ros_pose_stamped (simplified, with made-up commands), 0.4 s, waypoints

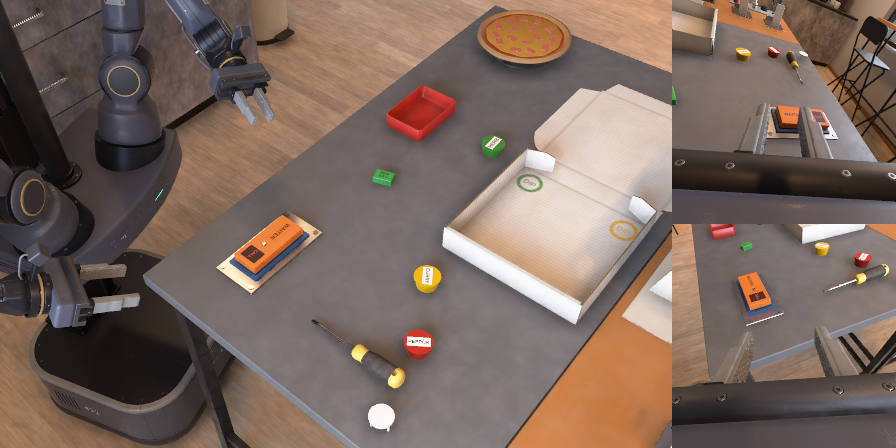R 409 -315 166, 56 70 -43, 79 -61 2, 60. L 424 140 171, 76 -60 -25, -54 -80 27, 28. Camera 1039 -834 1085, -29 61 -74, 92 39 -4
right_pose: {position: {x: 0.4088, y: -0.3154, z: 0.1664}, orientation: {x: -0.758, y: -0.377, z: -0.482, w: 0.225}}
right_gripper: {position: 0.0603}
left_pose: {position: {x: 0.4240, y: 0.1397, z: 0.1711}, orientation: {x: 0.774, y: -0.152, z: 0.547, w: 0.279}}
left_gripper: {position: 0.0283}

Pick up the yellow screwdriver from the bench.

right_pose: {position: {x: 0.4113, y: -0.3186, z: 0.1606}, orientation: {x: -0.777, y: -0.362, z: -0.467, w: 0.218}}
left_pose: {position: {x: 0.5224, y: 0.0186, z: 0.1351}, orientation: {x: 0.830, y: -0.150, z: 0.499, w: 0.201}}
